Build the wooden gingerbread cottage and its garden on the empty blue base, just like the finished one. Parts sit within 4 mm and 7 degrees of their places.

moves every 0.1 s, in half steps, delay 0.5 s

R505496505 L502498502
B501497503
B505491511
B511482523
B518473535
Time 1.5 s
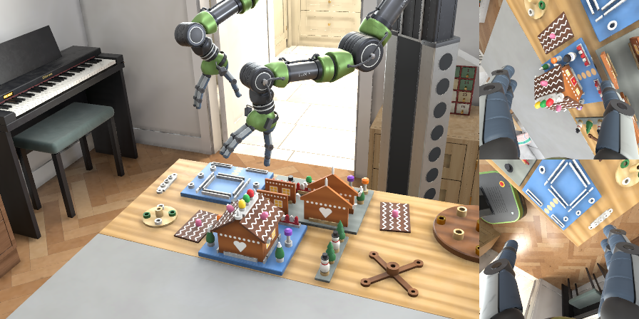C528 R469662664500600500411501455126t500425646i512574647m488574647e515572707 L491681594457588478578548539126t500575645i512426647m488426647e579622639

B523465545
B528458553
R501500506 B531453560
B535449567
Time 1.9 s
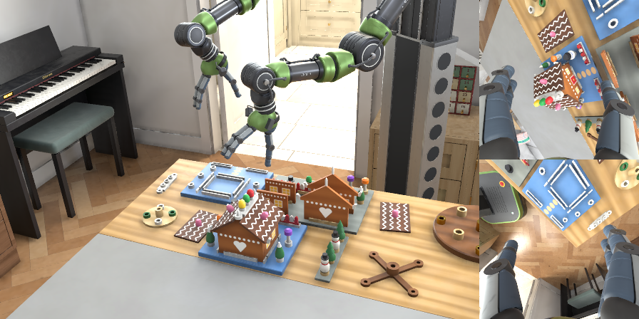C528 R468662660500600501412500452126t500425646i512574647m488574647e512573706 L492681592458588477577548542126t500575645i512426647m488426647e578622639

B537446571
B538444573
B538445573
B538446572
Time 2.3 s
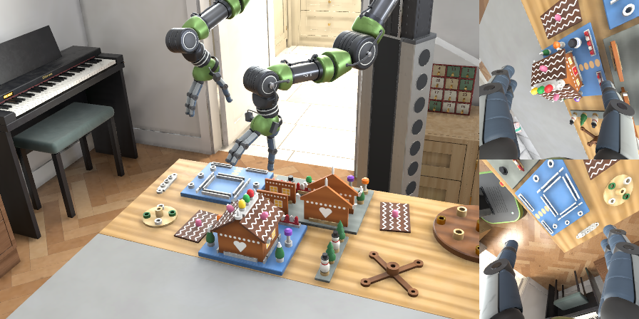C528 R461663647500600501421501439126t500425646i512574647m488574647e498574698 L495681583462588471570548553126t500575645i512426647m488426647e573622642

B536448568
B532452563
B528457556
B524463548
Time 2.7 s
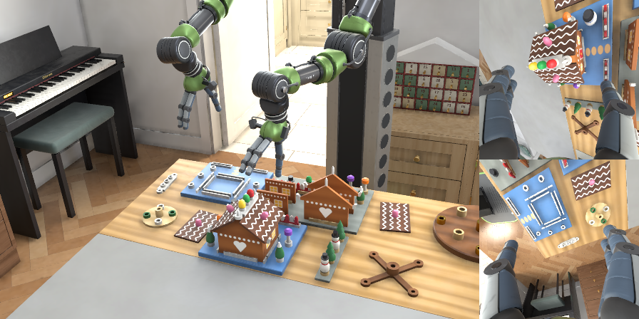C528 R456662625500600501436501423126t500425646i512574647m488574647e481573683 L504681570469588463556548567126t500575645i512426647m488426647e567622645

B519471538
B513480527
B507488515
hold
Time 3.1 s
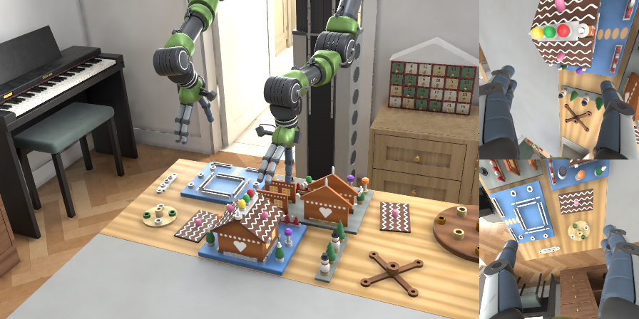C528 R455663606500600501452501412126t500425646i512574647m488574647e470572667 L512681561477588458543548577126t500575645i512426647m488426647e561622647

hold
hold
hold
hold
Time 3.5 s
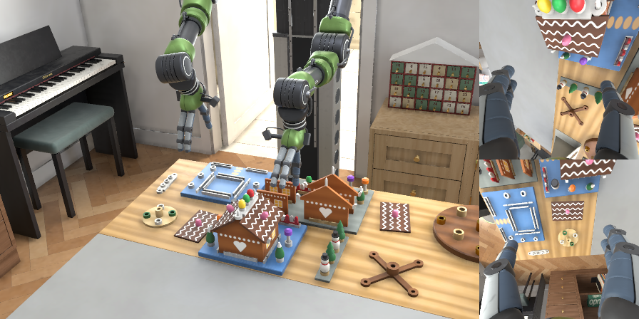C528 R456663597500600501459501409126t500425646i512574647m488574647e465572659 L517681557481588456536548580126t500575645i512426647m488426647e558622647

hold
hold
hold
hold
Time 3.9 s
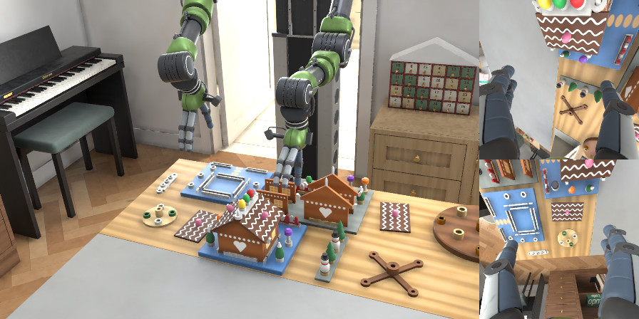C528 R458662597500600501460500409126t500425646i512574647m488574647e465572659 L519681557480588456536548580126t500575645i512426647m488426647e558622647

hold
hold
hold
R492498499494496499500t500502500i500498500m500498500 L507494505500494502500t500497500i500503500m500503500
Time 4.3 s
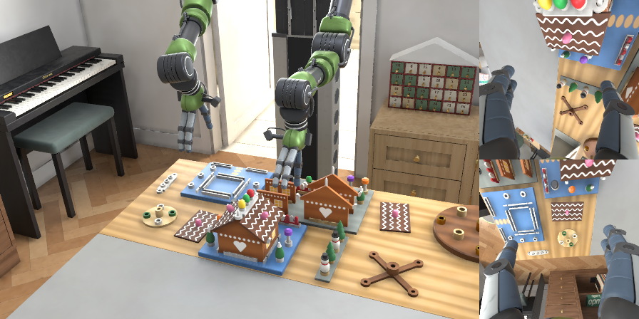C528 R457663597500600501459501409126t500425646i512574647m488574647e465572659 L518681557481588456536548580126t500575645i512426647m488426647e558622647

R486500489488492498500t500511500i500489500m500489500 L519490509499486504500t500489500i500511500m500511500
R484500489486492500500t500512500i500488500m500488500 L532486512499476506500t500488500i500512500m500512500
R489498494t500511499i500489499m500489499 L540484513497470506500t500489500i500511500m500511500
Rt500510499i500490499m500490499 L533486510497476506500t500489500i500511500m500511500
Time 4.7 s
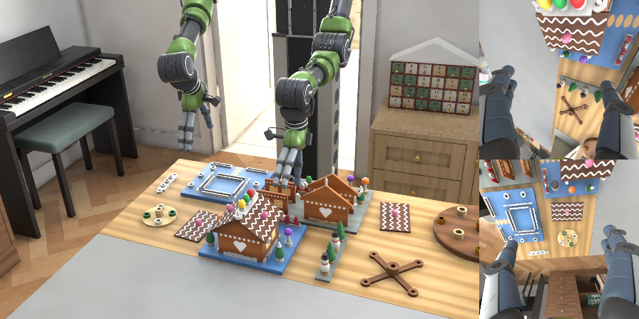C528 R457662597500600501460501409126t500425646i512574647m488574647e465572659 L518681557481588456536548580126t500575645i512426647m488426647e558622647

Rt500511500i500489500m500489500 Lt500489500i500511500m500511500
Rt500512500i500488500m500488500 L508496503500494502500t500489500i500511500m500511500
R501498508t500512500i500488500m500488500 Lt500489500i500511500m500511500
Rt500512500i500488500m500488500 Lt500489500i500511500m500511500
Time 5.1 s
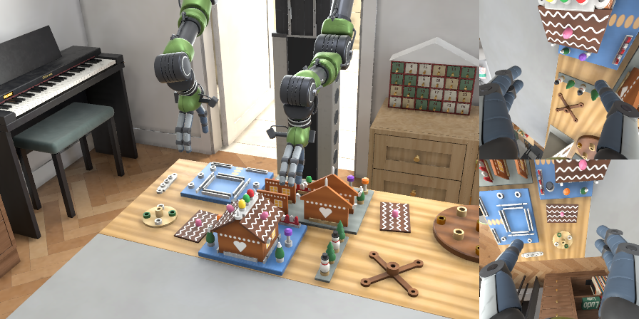C528 R455663594501600495463495407107t500437646i512561647m488561647e464572659 L522679558483587454525549583107t500563646i512439647m488439647e561625650

Rt500512500i500488500m500488500 Lt500489500i500511500m500511500
Rt500512500i500488500m500488500 Lt500489500i500512500m500512500
Rt500512500i500488500m500488500 Lt500488500i500512500m500512500
Rt500512500i500488500m500488500 Lt500488500i500512500m500512500
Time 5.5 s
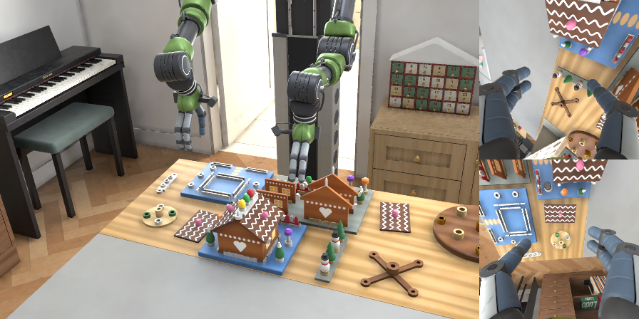C528 R455663594501600494463495407076t500453645i512546646m488546646e464573660 L525679559485587452519550585077t500548646i512453647m488453647e562627651

Rt500502500i500498500m500498500 Lt500488500i500512500m500512500
Rt500509498i500493499m500493499 L499496504t500496499i500504499m500504499
Rt500503500i500498500m500498500 Lt500488497i500509498m500509498
Rt500510498i500493499m500493499 Lt500496499i500503499m500503499
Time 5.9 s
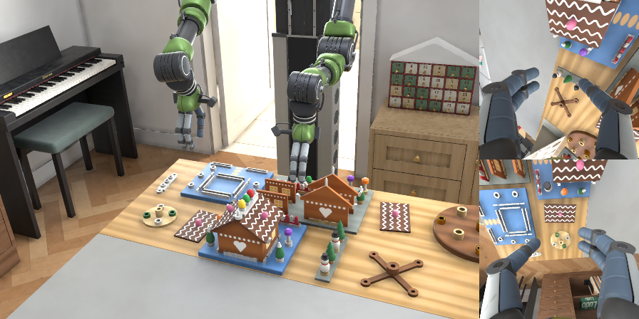C528 R455663594500600494463495407047t500467646i512532647m488532647e464572660 L525678559485587452519550585049t500534646i512467647m488467647e562627651

Rt500501500i500497500m500497500 Lt500489497i500508498m500508498
Rt500506499i500495499m500495499 Lt500502501i500499501m500499501
Rt500512496i500490497m500490497 Lt500496500i500503500m500503500
Rt500502500i500498500m500498500 Lt500505502i500498501m500498501
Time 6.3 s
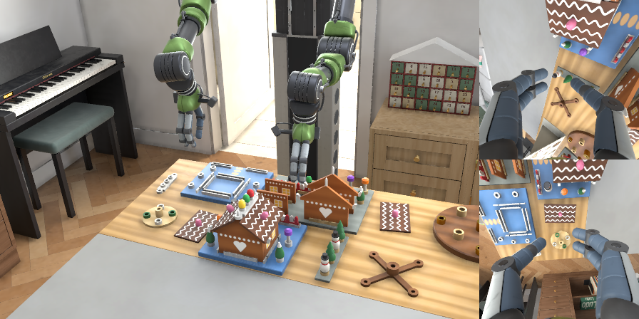C528 R454663594501600494463495407034t500475645i512526646m488526646e464572660 L525678559485587452519550585028t500522644i512477646m488477646e562627651

Rt500494502i500503501m500503501
R499498506498498500500
R495500503496496499500
R488506498492492499500
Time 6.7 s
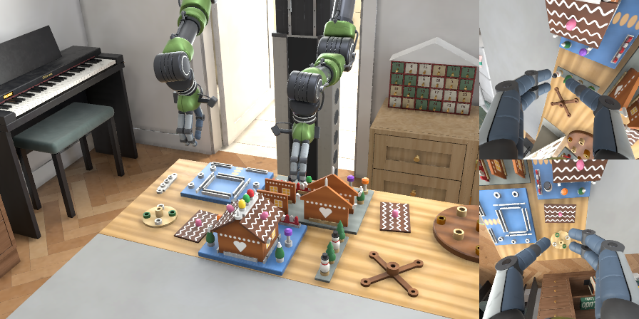C528 R455663594500600494463495407021t500482643i512520645m488520645e464572660 L525678559485587452519550585023t500519644i512479646m488479646e562627651

R479510494488488498500
R472514489482484497500
R462516485478480496500e483546517
R456518484476474498500e481562525
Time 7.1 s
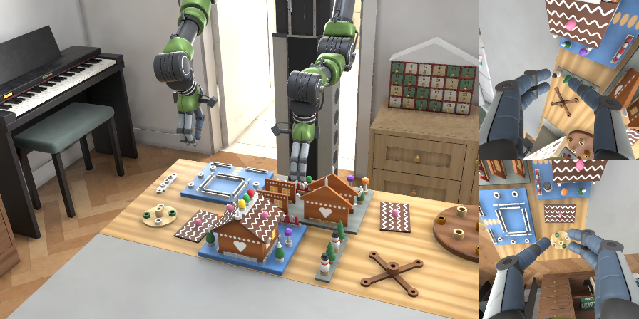C528 R454663593501600493464494407029t500477645i512522646m488522646e464573660 L525678559485587452519550585027t500523645i512479646m488479646e562627651

R450520487474470499500e480578531
R443522492471464501500e480578533
R438520497471460503500
R435518503471456505500
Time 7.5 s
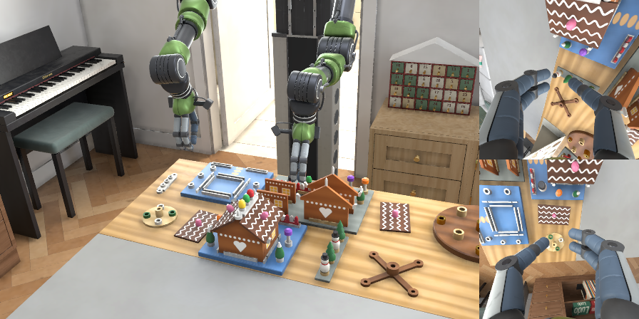C528 R449666590504599483473485405029t500476645i512522646m488522646e462577661 L525678559485587452519550585027t500523645i512479646m488479646e562627651

R431514512470454509500
R429512524472450511500
R426510538473446515500
R426506552476444518500
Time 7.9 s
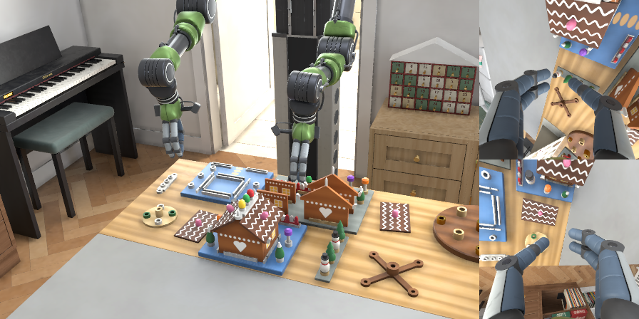C528 R439670587509595469494470405030t500476645i512523646m488523646e458592668 L525678559485587452519550585027t500523645i512479646m488479646e562627651

R427504566480444523500
R431500581485444526500
R434496594489444528500
R438490607494444532500
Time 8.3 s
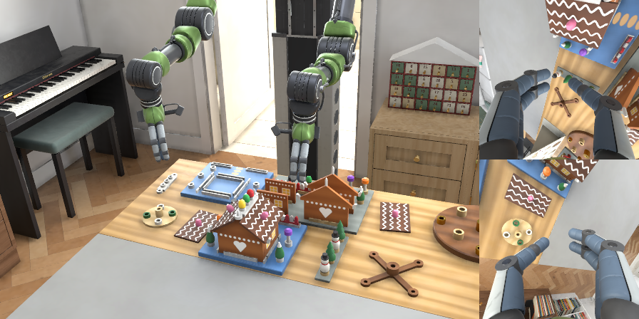C528 R428672589514590459520457412030t500476645i512523646m488523646e455607678 L525678559485587452519550585027t500523645i512479646m488479646e562627651

R442486620500446535500
R447482629504450535500
R453478636508454536500
R459474637512456535500
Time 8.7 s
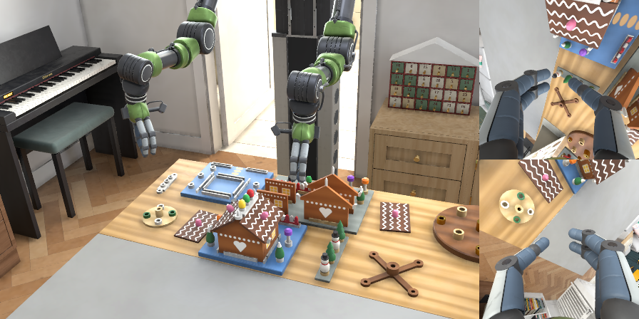C528 R416673601516588455553454429030t500476645i512523646m488523646e455621692 L525678559485587452519550585027t500523645i512479646m488479646e562627651

R465470638516460535500
R471468637518464534500
R476466634521470532500
R481464627521474528500
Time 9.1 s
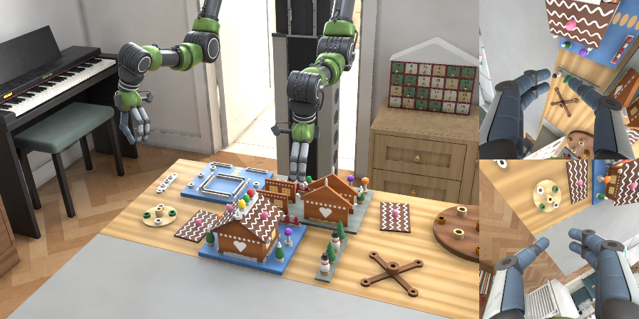C528 R405670625510591461582470451030t500476645i512523646m488523646e458633708 L525678559485587452519550585027t500523645i512479646m488479646e562627651

R485464615520478526500
R490464604518482522500
R494468590517486519500
R496472577516490515500
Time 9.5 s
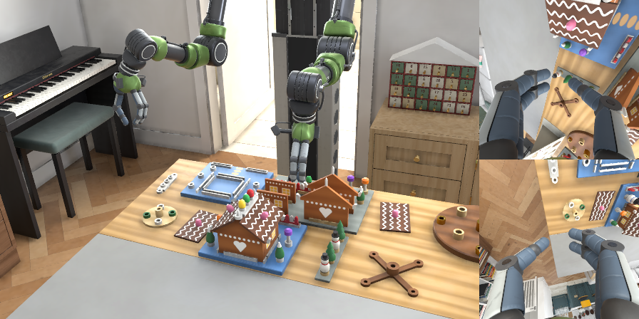C528 R400665648499596472594492468030t500476645i512523646m488523646e464641723 L525678559485587452519550585027t500523645i512479646m488479646e562627651

R498478559514492513500
R501484541509494508500
R500490524505496505500
hold
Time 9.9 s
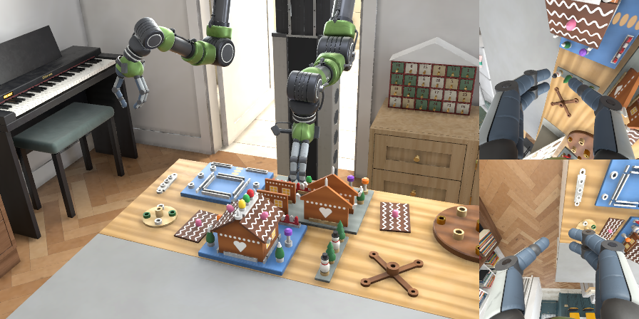C528 R398659666489598481597507478030t500476645i512523646m488523646e469644732 L525678559485587452519550585027t500523645i512479646m488479646e562627651

hold
hold
hold
hold
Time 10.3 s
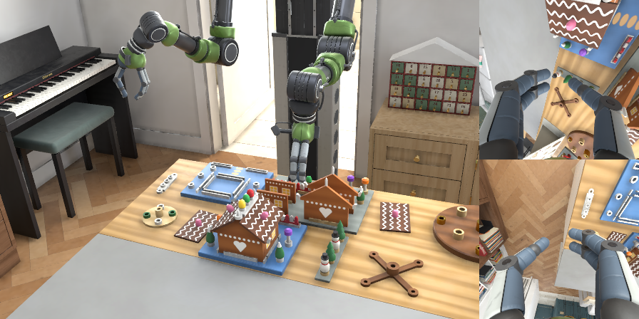C528 R397656672485598486598513482030t500476645i512523646m488523646e471645736 L525678559485587452519550585027t500523645i512479646m488479646e562626651

hold
R504498503
hold
hold
R502498502
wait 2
L509498506500494500500
L519496509498488502500
R502498502 L532496516497476506500
L541496520496468509500
L550500525498460512500
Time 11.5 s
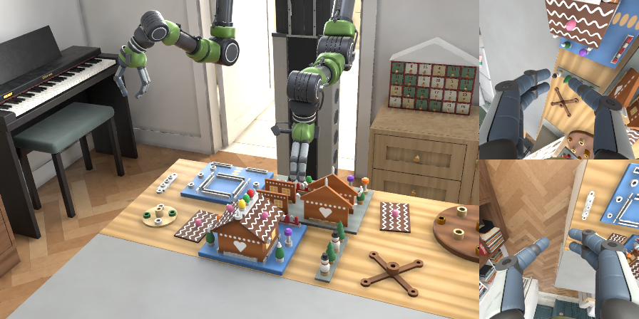C528 R398656673485598486598513482030t500476645i512523646m488523646e472645736 L525678559485587452519550585027t500523645i512479646m488479646e562627651

L556500528498456512500
L557504533498456512500
L557506535498454512500
L555508534500454512500
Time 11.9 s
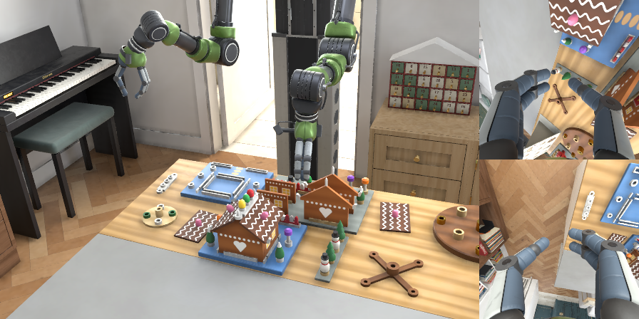C528 R397656673485598486598513482030t500476645i512523646m488523646e472645736 L529678561489586450508551585027t500523645i512479646m488479646e565630655

L554508536500454512500
L554510538502456513500
L554514540502456513500
L551516542504456513500
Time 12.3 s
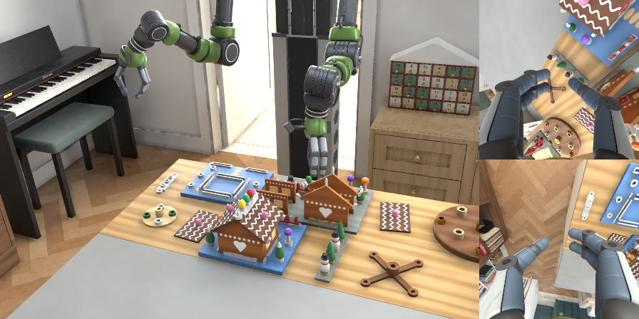C528 R398656673485598486598513482030t500476645i512523646m488523646e472645736 L539679566497584446479552583027t500523645i512479646m488479646e570635662

L551518544506454513500
L549520545506454513500
L548522547508456514500
L548524547508456514500
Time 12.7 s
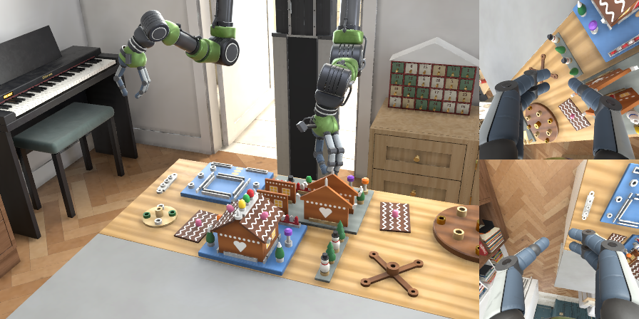C528 R398656673485598486598513482030t500476645i512523646m488523646e472645736 L548680572504585447457549576027t500523645i512479646m488479646e575639670

L548526549508456514500
L546528551510456514500
L543530552510456514500
L541530552512456514500
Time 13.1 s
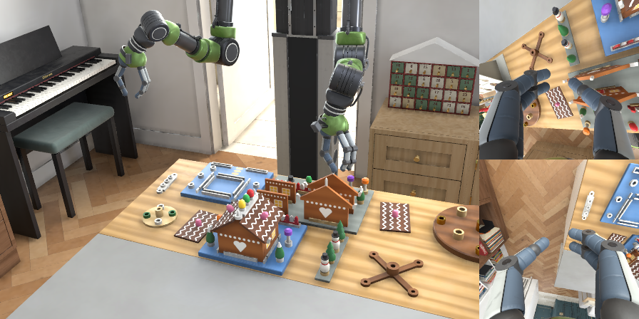C528 R398656673485598486598513482030t500476645i512523646m488523646e472645736 L557684580511588453432541561027t500523645i512479646m488479646e578643678

L541532554512458514500
L539534556514458515500
L536536557514458515500
L536538557516458515500
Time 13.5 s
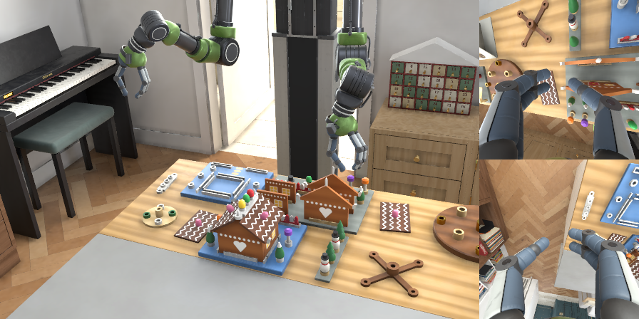C528 R398656673485598486598513482030t500476645i512523646m488523646e472645736 L564689587515591461417533545027t500523645i512479646m488479646e581645686

L535538557516458515500
L532542559515460517500
L530542558515460517500
L528544560517460517500
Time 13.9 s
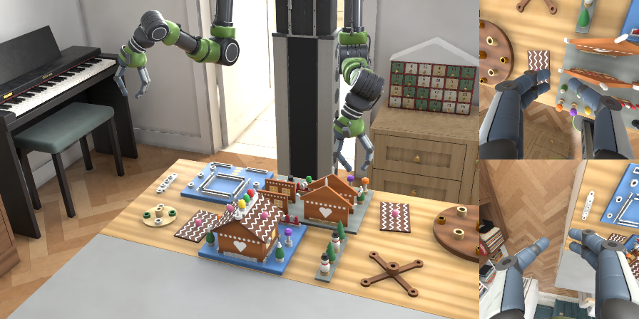C528 R398656673485598486598513482030t500476645i512523646m488523646e472645736 L571695597516595472406523525027t500523645i512479646m488479646e583646694

L526544559517460517500
L524544557517462517500
L521542553518466515500
L517538542514474513500
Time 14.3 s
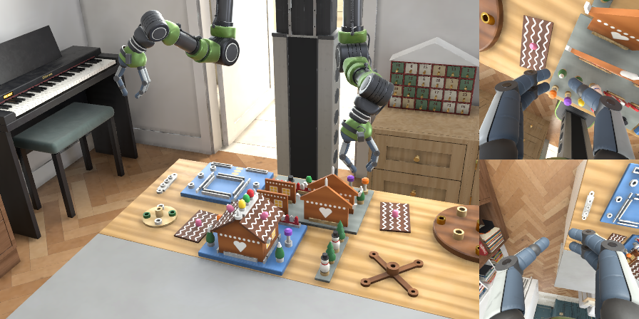C528 R398656673485598486598513482030t500476645i512523646m488523646e472645736 L576702607511598484401512503027t500523645i512479646m488479646e584646702

L511532530508482510500
L507522518505490505500
hold
L501502504500498500500
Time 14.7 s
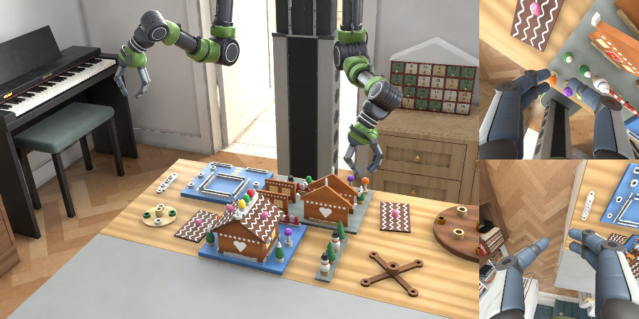C528 R398656673485598486598513482030t500476645i512523646m488523646e472645736 L580710616504600496402503481027t500523645i512479646m488479646e583647707

hold
hold
hold
L502514500
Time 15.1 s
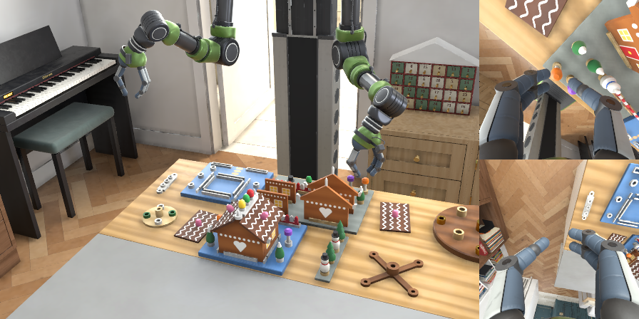C528 R398656673485598486598513482030t500476645i512523646m488523646e472645736 L581714620500600501404500473027t500523645i512479646m488479646e583646709

L504528501
L504538501
L502536500
L502524502
hold
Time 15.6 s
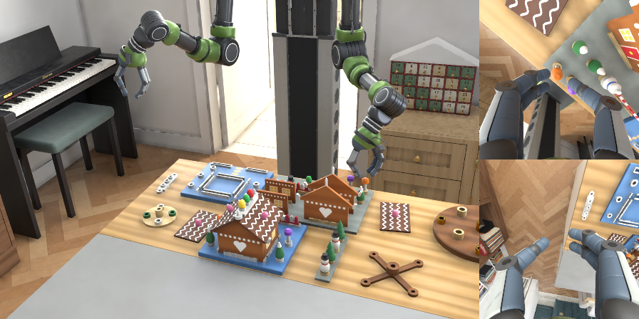C528 R398656673485598486598513482030t500476645i512523646m488523646e472645736 L581714620500600500404500473027t500523645i512479646m488479646e583646709

hold
L500500502
hold
hold
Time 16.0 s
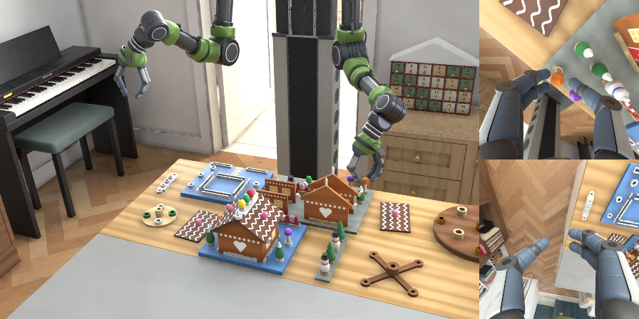C528 R398656673485598486598513482030t500476645i512523646m488523646e472645736 L582720620500600500404500473027t500523645i512479646m488479646e583646708

hold
hold
L502500500
hold
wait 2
